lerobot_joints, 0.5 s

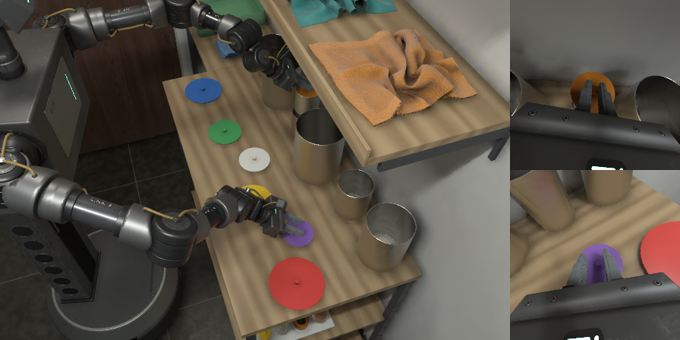R joints 78 24 -111 77 -24 -47 -50, 741 -199 43, 79 -5 -61, -6 -100 0, 29. L joints 91 23 -97 67 -46 -35 -51, 819 221 224, 79 7 -61, 9 -100 0, 13. Torso joints 765. Camera 573 -903 1207, 4 62 -78, 100 -7 -1
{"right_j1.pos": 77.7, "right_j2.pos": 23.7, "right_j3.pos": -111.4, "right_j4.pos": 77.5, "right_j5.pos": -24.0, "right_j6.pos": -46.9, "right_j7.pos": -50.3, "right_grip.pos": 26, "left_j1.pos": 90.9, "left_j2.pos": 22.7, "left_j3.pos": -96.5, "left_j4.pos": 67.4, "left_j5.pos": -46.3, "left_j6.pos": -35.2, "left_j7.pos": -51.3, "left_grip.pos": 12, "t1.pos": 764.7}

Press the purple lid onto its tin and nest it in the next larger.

{"right_j1.pos": 76.3, "right_j2.pos": 23.0, "right_j3.pos": -113.2, "right_j4.pos": 75.8, "right_j5.pos": -20.6, "right_j6.pos": -46.7, "right_j7.pos": -51.5, "right_grip.pos": 0, "left_j1.pos": 88.1, "left_j2.pos": 21.9, "left_j3.pos": -100.6, "left_j4.pos": 66.3, "left_j5.pos": -40.6, "left_j6.pos": -35.6, "left_j7.pos": -51.8, "left_grip.pos": 0, "t1.pos": 764.3}
